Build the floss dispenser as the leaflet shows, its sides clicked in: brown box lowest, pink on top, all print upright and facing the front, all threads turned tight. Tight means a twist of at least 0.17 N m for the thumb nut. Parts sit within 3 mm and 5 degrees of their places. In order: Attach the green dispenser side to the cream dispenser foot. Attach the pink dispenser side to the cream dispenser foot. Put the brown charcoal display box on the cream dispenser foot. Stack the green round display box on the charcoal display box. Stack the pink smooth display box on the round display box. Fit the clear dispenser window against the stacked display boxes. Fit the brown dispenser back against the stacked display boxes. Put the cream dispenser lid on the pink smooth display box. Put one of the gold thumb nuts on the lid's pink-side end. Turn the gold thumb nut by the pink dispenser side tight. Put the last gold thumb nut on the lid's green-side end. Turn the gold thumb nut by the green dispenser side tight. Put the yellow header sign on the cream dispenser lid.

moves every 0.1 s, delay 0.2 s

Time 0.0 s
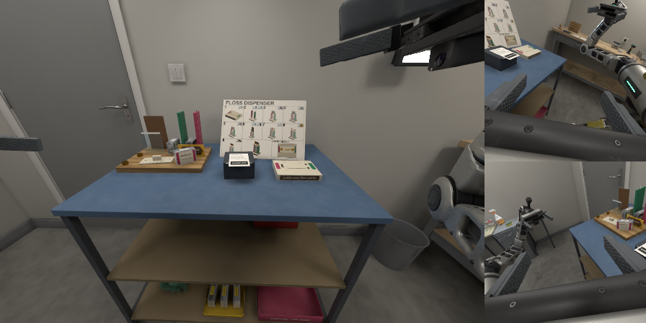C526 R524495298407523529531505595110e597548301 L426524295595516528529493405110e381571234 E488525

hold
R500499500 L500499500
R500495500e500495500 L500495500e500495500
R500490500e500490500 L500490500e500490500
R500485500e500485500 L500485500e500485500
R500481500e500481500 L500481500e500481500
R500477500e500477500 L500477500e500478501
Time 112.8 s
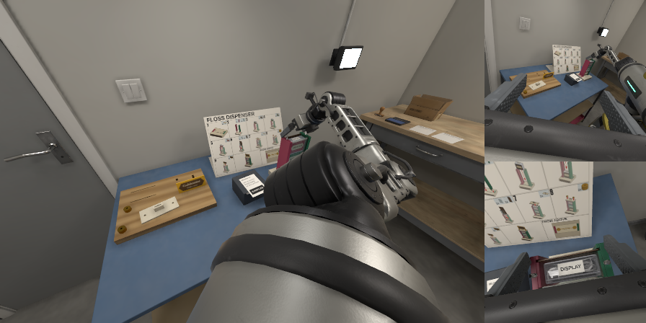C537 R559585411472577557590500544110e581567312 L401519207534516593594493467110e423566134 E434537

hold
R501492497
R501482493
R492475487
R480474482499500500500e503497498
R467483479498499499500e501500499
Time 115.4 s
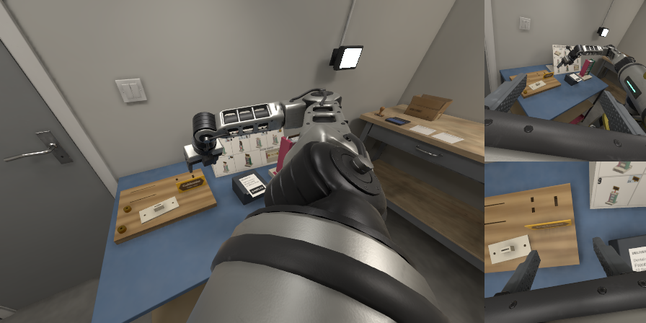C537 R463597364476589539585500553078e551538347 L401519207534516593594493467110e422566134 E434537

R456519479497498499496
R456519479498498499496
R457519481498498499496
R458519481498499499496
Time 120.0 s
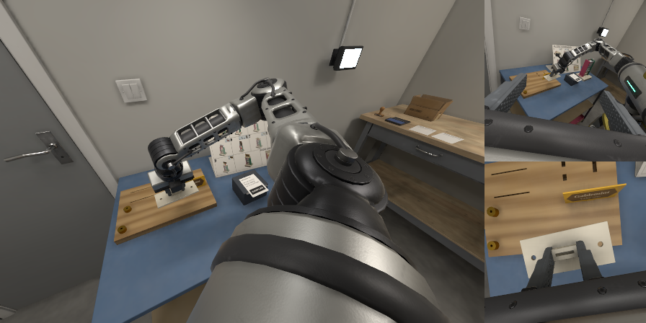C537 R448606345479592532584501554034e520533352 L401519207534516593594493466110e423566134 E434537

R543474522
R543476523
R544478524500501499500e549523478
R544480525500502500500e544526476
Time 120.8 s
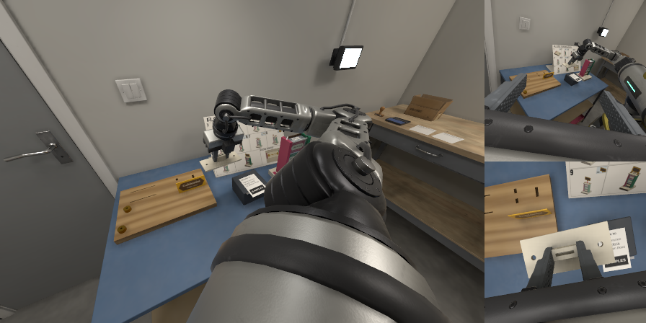C537 R488584366481593532587500550034e568548335 L401519207534516593594493466110e422566134 E434537

R545487526500502500500e517513480
R545488527e513512483
R546489527501501499500e511509485
R547491526501502499500e510506486
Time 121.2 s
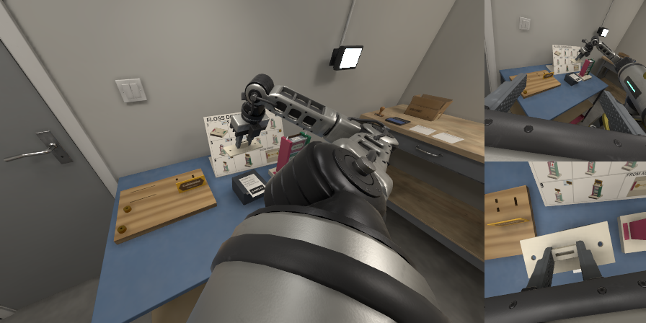C537 R508578378481593532588501548034e576553326 L401519207534516593594493467110e422566134 E434537

R547493526e507505489
R547494526
R547496526500501500500
R547497526e503498497
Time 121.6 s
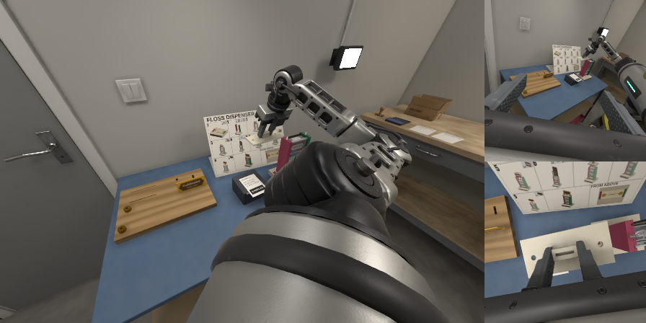C537 R526575388482593533588500547034e579556322 L401519207534516593594493467110e422566134 E434537

R547499525501501499500e501499499
R547502524e501498500
R545504523e500496502
R536506518500501500500
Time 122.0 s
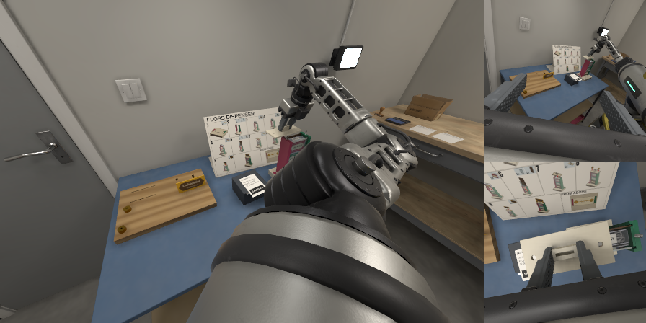C537 R550574400482593533589500546034e581555320 L401519207534516593594493467110e422566134 E434537

R525506512500502500500
R512504506501502499500
R503501502
hold
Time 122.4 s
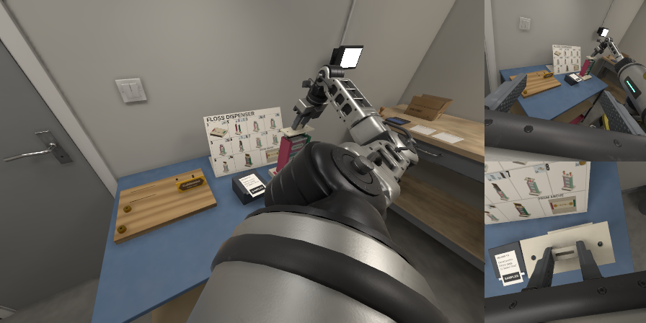C537 R561577405483593534590500544034e581553321 L401519207534516593594493467110e422566134 E434537

hold
R500502501
R501505501
R501505501
R500505500
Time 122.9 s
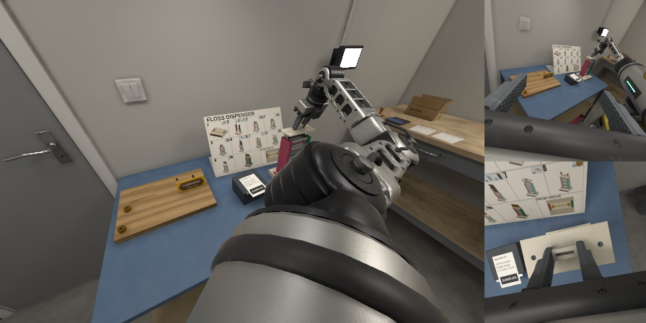C537 R562577406484593534590500544034e581554321 L401519207534516593594493467110e422566134 E434537

R500504500
R500504500
R500505500
R500506500
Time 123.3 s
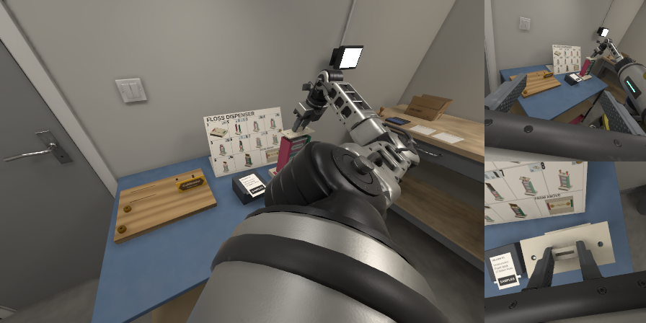C537 R562579406484593534590500544034e581554320 L401519207534516593594493467110e422566134 E434537

R500509500
R500512500
R500515500
R500517500
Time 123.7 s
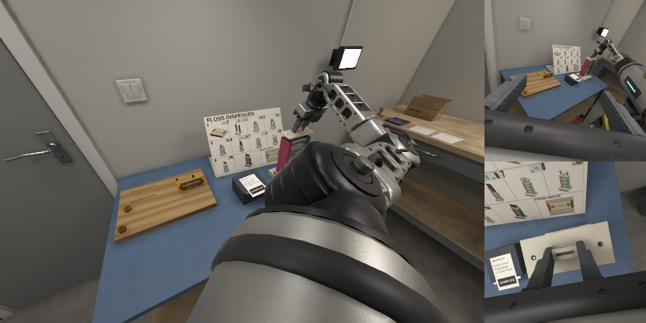C537 R562580406483592535590500544034e581555320 L401519207534516593594493467110e422566134 E434537

hold
R500518500
hold
hold
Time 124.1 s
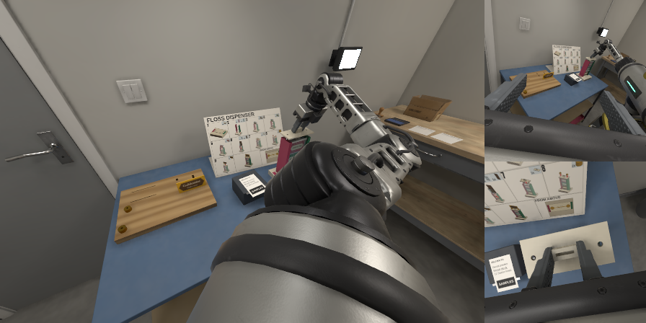C537 R562580407483591537590499544034e582555320 L401519207534516593594493467110e423566135 E434537

R500494502e497500504
R501481500
R500482500
R500489500
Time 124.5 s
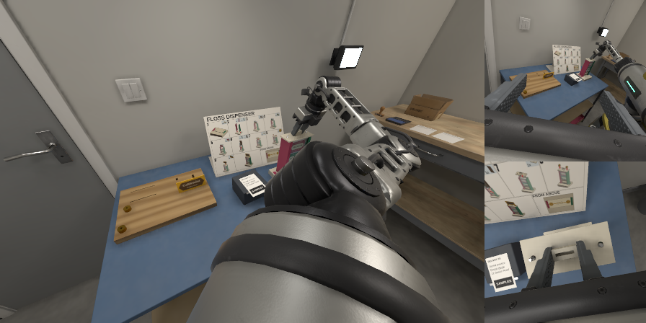C537 R562581406483593534590500544034e581555320 L401519207534516593594493467110e422566134 E434537

R500495500
R500498500
hold
hold
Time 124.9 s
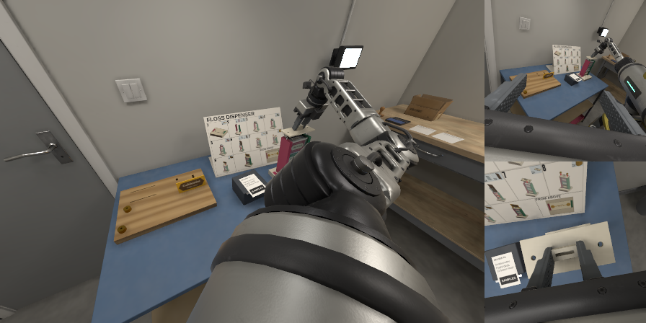C537 R562577405484593534590500544034e581554321 L401519207534516593594493467110e422566134 E434537

R500502499
R500504499
R500505499
R500504500
R500504500
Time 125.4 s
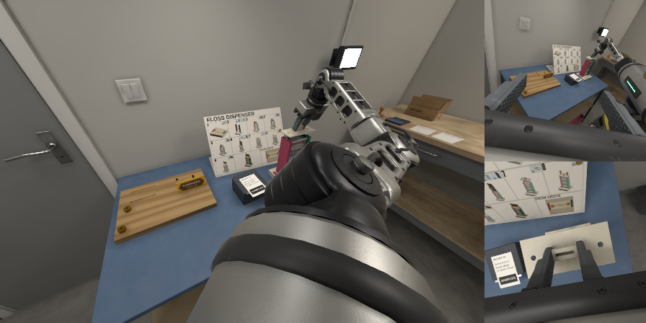C537 R562578405484593534590500544034e581554320 L401519207534516593594493467110e423566134 E434537

R500505500
R500505500
R500506500
R500506500
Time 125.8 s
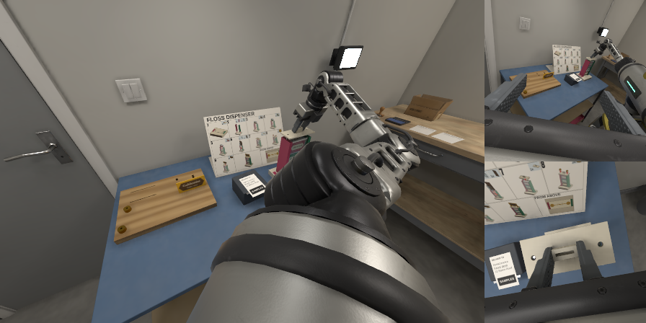C537 R562580405484593534590500544034e581555320 L401519207534516593594493467110e423566134 E434537

R500506499
R500506499
R500506500
hold
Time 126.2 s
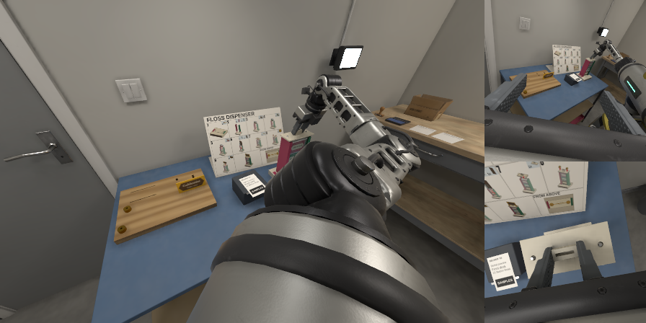C537 R562583405484593534590500544034e582555319 L401519207534516593594493467110e423566134 E434537

R500501500
hold
hold
R500501500499500500522
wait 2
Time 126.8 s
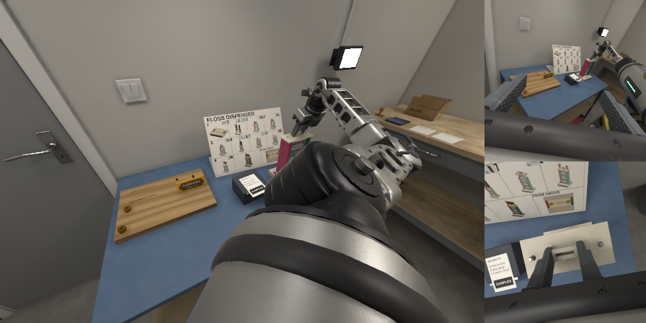C537 R562584405484592534590500544034e582556319 L401519207534516593594493467110e423566134 E434537

hold
R500495499e499502500
R501487498e499500501
R496478494e500497501
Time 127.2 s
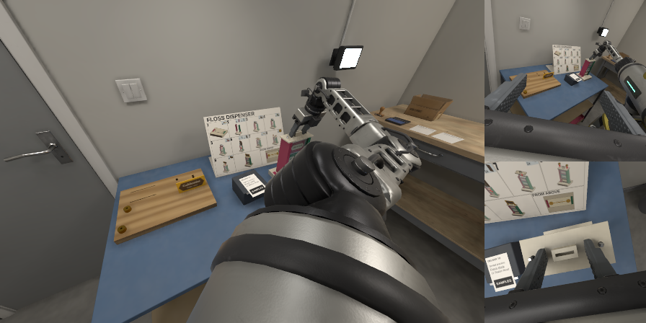C537 R562584405484593533590500544056e581556319 L401519207534516593594493467110e423566134 E434537

R485474489
R471479485501500500500
R459492482
R453503481501500501500e499508498
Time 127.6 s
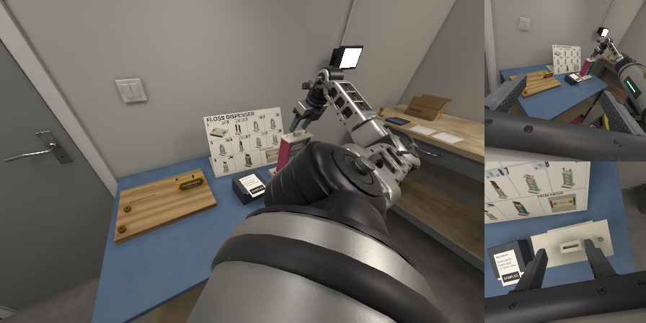C537 R559576402483593534590500544056e581555319 L401519207534516593594493467110e422566134 E434537

R451508482e498507500
R450510482501500501500e497505502
R450511482502500501500e495503505
R451512482502500502497e494501507
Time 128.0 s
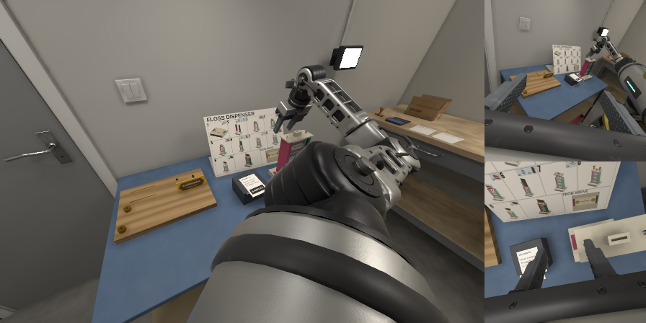C537 R540575395483592536590500544056e581556319 L401519207534516593594493467110e422566134 E434537

R451513482e493499510
R451513482501500501500e490497514
R451513483501500501500
R452514483501500501500
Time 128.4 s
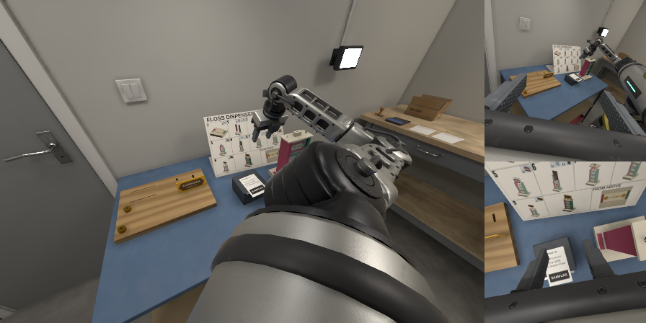C537 R515581386482591538590500543053e578556324 L401519207534516593594493467110e422566134 E434537

R452514482501500501500
R452514482501500501497
R452514483501500501500e473484526
R452514483501500501500e467481527
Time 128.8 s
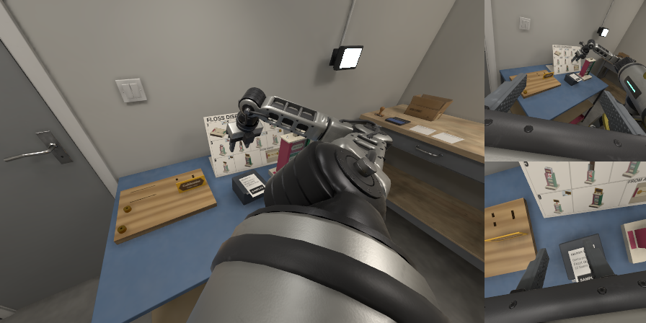C537 R494588378481590540590500543053e570550334 L401519207534516593594493467110e422566134 E434537

R451513483502500502500
R452514483
R452514483501500501500
R451514482501500501497
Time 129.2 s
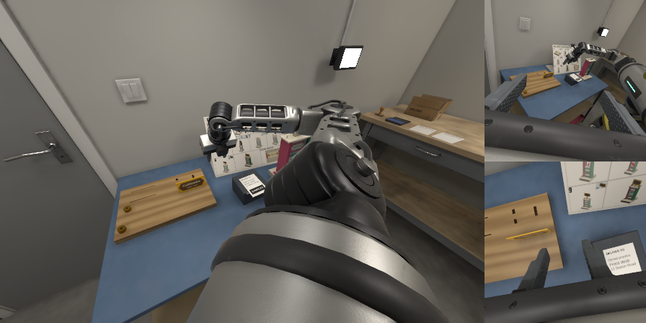C537 R473594371480588542590500543050e553540345 L401519207534516593594493467110e422566134 E434537

R451514482501500501500e444484514
R452513482501500501500e444491508
R452514482501500501500e443494503
R451513483502500501500e443493498
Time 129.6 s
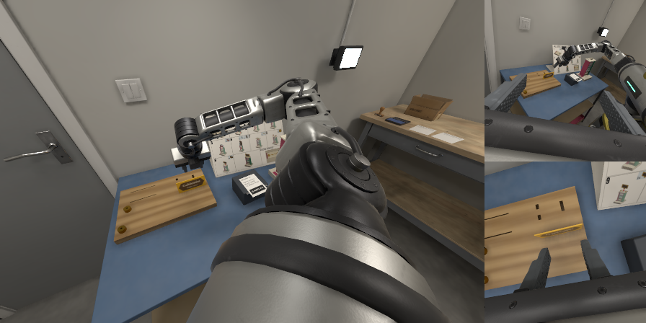C537 R451601363480588544590500543047e528532352 L401519207534516593594493467110e423566134 E434537

R451513482502500501500
R451513482
R452513482501499501500
R452513483502499501500
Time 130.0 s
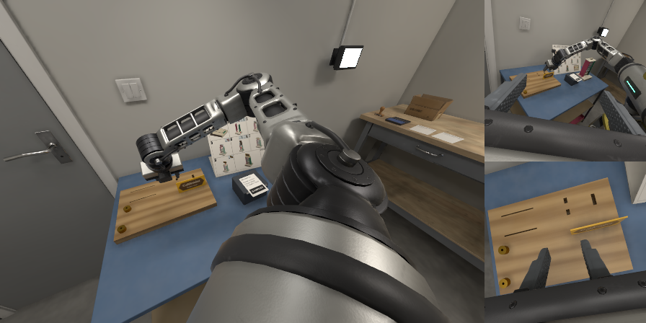C537 R430606356479586546590500543047e503531349 L401519207534516593594493467110e422565134 E434537

R452513482
R452513482501500501500
R452513483
R459512485
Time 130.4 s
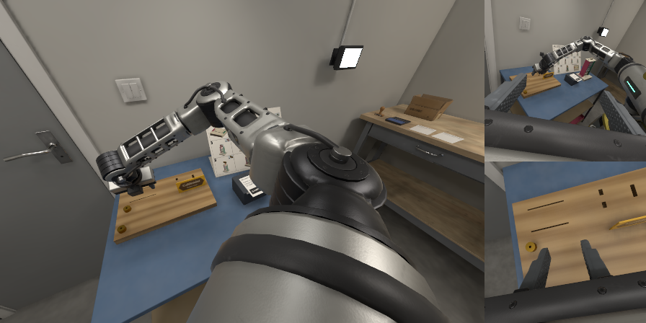C537 R412611349478585547590499543047e486534343 L401519207534516593594493467110e422565134 E434537

R469510490501500501500e474510476
R482506495502500502500
R493502498
hold
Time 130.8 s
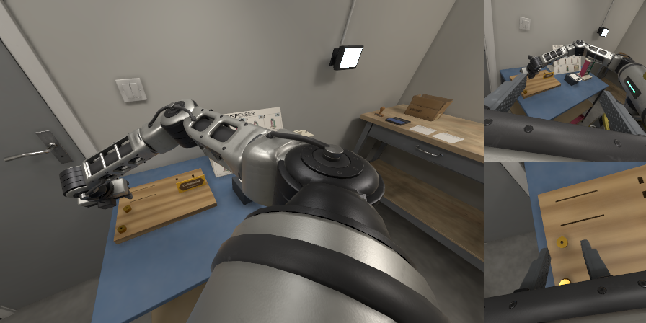C537 R394617343478585548591500543047e471541331 L401519207534516593594493467110e423565134 E434537

R500500501
hold
hold
R499510503
R498521506
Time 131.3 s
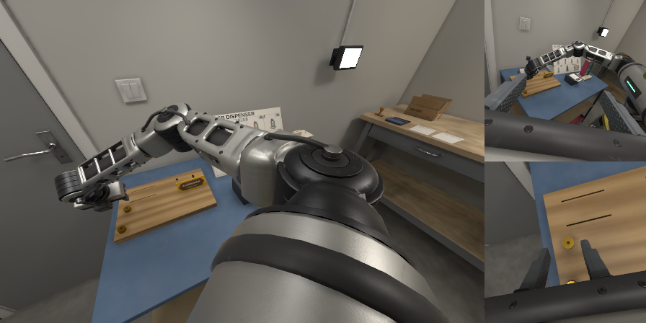C537 R392617342476584549590501543047e469541329 L401519207534516593594493467110e423566134 E434537

R497529508
R497531510500500499500
R497527508
R497520505
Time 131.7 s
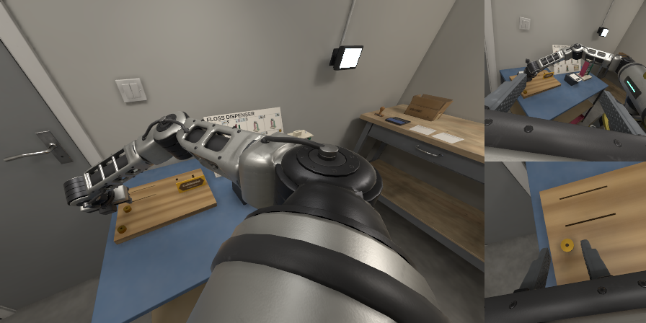C537 R391627345477584549590500543047e467549326 L401519207534516593594493467110e422566134 E434537

R498511503
R500504501
hold
hold
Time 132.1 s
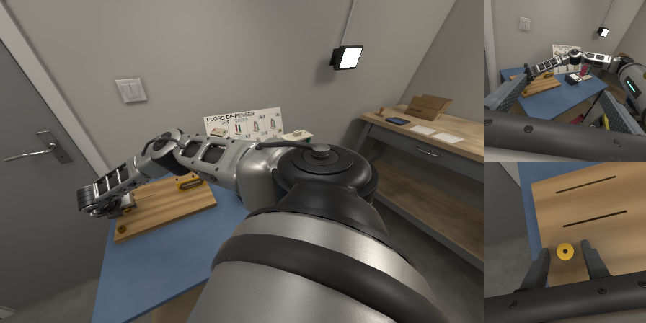C537 R390634347477584549590500543047e466553323 L401519207534516593594493467110e423566134 E434537

R500500500500500500496
hold
R500500500500500500496
hold
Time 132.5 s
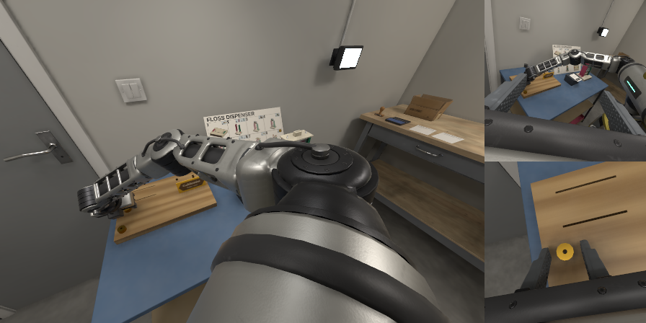C537 R390634347477584549590500543043e466553323 L401519207534516593594493467110e422566134 E434537

R500500500500500500496
hold
R500500500500500500496
hold
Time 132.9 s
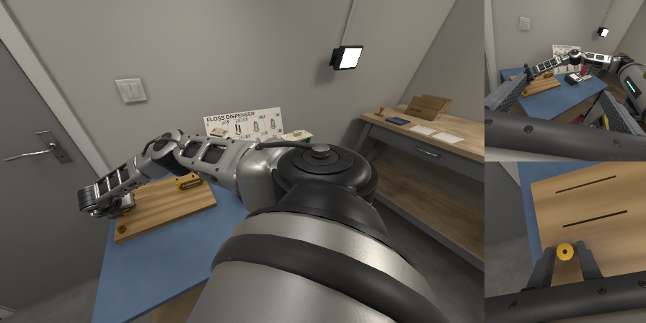C537 R390634347477584549590500543035e466553323 L401519207534516593594493467110e423566134 E434537

R500500500500500500496
hold
R500500500500500500496
hold
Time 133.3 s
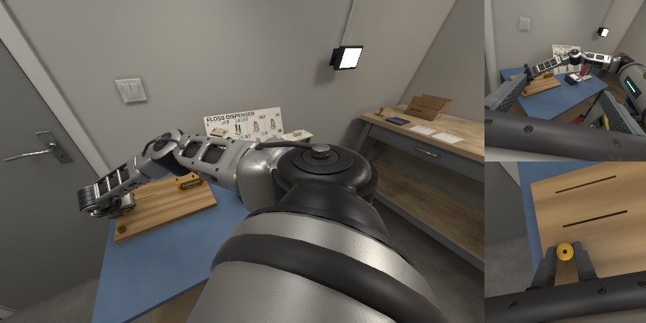C537 R390634347477584549590500543027e466553323 L401519207534516593594493467110e422566134 E434537

R500500500500500500496
hold
R500500500500500500496
R500500500500500500505
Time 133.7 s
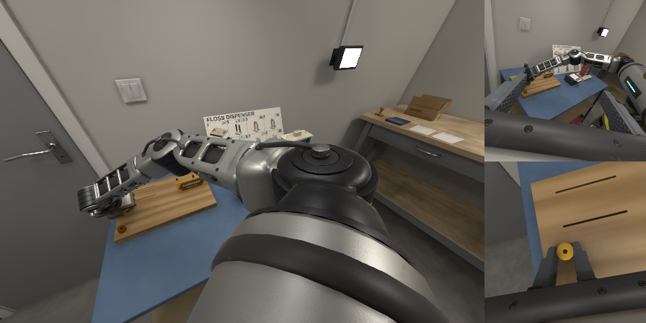C537 R390634347477584549590500543024e466553323 L401519207534516593594493467110e422566134 E434537

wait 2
R503491501
R508482503
R521475508501500501500
R535474512
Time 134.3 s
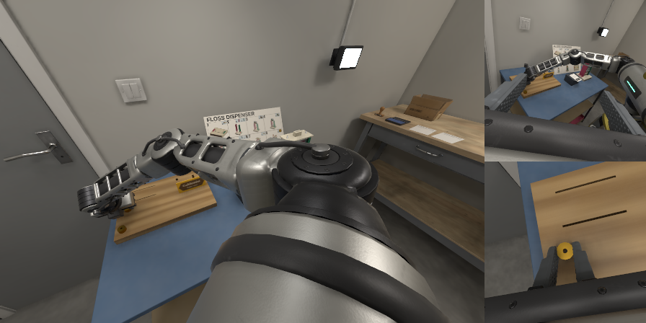C537 R391632347477584549590500543023e468550326 L401519207534516593594493467110e423566134 E434537

R542475514e538471535
R545477515500500500500
R545478516
R546479516
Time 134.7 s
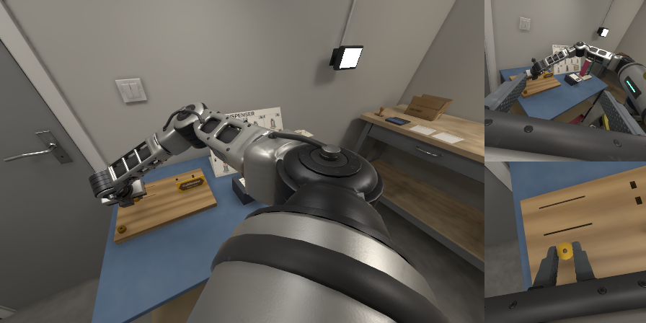C537 R406621352476583550590501543023e483539341 L401519207534516593594493466110e423566134 E434537

R546479516
R546480516
R546481516
R546481515
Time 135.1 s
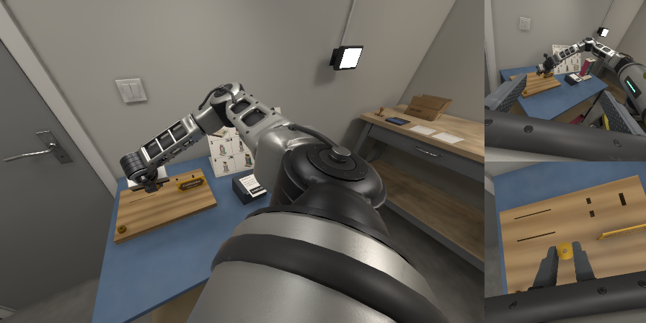C537 R423613358476583550590501543023e499534348 L401519207534516593594493466110e423566134 E434537

R546481515
R547482516
R547483517
R547483516
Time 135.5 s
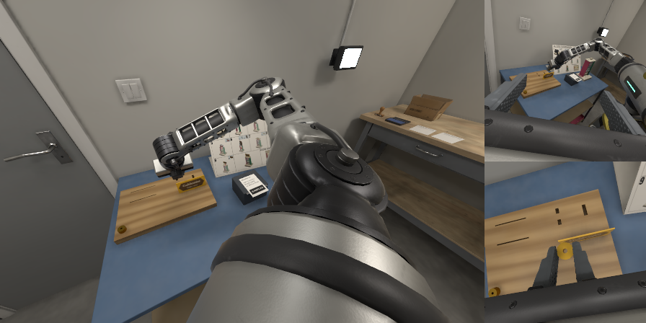C537 R446603366476583550590500543023e529533352 L401519207534516593594493466110e423566134 E434537

R546483516
R547484516
R547484516
R547484516
